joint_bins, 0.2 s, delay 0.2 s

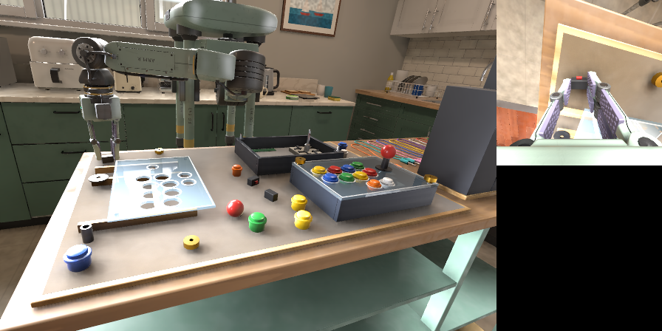R joints 8 104 85 103 75 91 55, 465 -431 38, 0 0 -100, -22 97 0, 27. Torso joints 608. Base. Camera 1235 -357 305, -85 38 -38, 38 92 8

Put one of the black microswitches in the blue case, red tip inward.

127 132 124 126 123 132 128 37 128 128 128 128
